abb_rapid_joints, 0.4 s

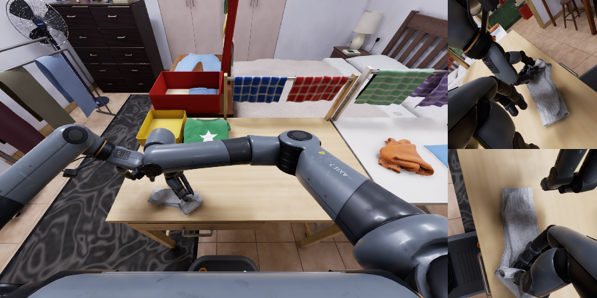R joints 72 9 -77 93 80 -96 58, 342 139 828, -58 -48 -66, 52 41 -75, 0, tips 17 42 122, 24 57 124, 6 55 124, -13 51 121. L joints -5 68 3 121 106 -80 -64, 409 296 855, 0 -6 -100, -1 100 -6, 56, tips 17 -10 124, 27 -82 124, 6 -83 125, -16 -83 121. Torso joints 600. Base. Head 0 50. Camera 127 1 1351, 64 0 -77, 0 -100 0
T_ROB_R: MoveAbsJ [72.5,8.9,-76.6,93.0,80.2,-95.5,57.9], vmax, fine, tool0;
T_ROB_R: g_MoveTo 0.0;
T_ROB_R: Set_thumb [16.8,41.9,122.1];
T_ROB_R: Set_index [24.4,56.6,124.4];
T_ROB_R: Set_middle [5.6,55.2,123.6];
T_ROB_R: Set_ring [-12.9,50.9,121.3];
T_ROB_L: MoveAbsJ [-5.3,67.9,3.2,120.8,105.8,-80.4,-63.5], vmax, fine, tool0;
T_ROB_L: g_MoveTo 55.8;
T_ROB_L: Set_thumb [16.9,-10.2,123.5];
T_ROB_L: Set_index [26.8,-82.2,124.4];
T_ROB_L: Set_middle [5.6,-82.7,124.5];
T_ROB_L: Set_ring [-15.8,-83.2,120.6];
Set_torso [600.4];
Set_base [0.0,0.0,0.0];
Set_head [0.0,50.0];

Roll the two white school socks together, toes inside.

T_ROB_R: MoveAbsJ [70.7,16.0,-79.6,107.2,65.8,-87.2,65.0], vmax, fine, tool0;
T_ROB_R: g_MoveTo 8.3;
T_ROB_R: Set_thumb [16.9,33.5,123.7];
T_ROB_R: Set_index [24.4,58.8,124.6];
T_ROB_R: Set_middle [5.6,58.4,124.8];
T_ROB_R: Set_ring [-14.0,58.2,121.3];
T_ROB_L: MoveAbsJ [-5.3,67.9,3.2,120.7,105.8,-80.4,-63.6], vmax, fine, tool0;
T_ROB_L: Set_thumb [16.9,-10.5,123.5];
T_ROB_L: Set_index [27.2,-81.7,124.4];
T_ROB_L: Set_middle [5.6,-83.0,124.6];
T_ROB_L: Set_ring [-16.3,-83.3,120.6];
Set_base [0.0,0.1,0.0];
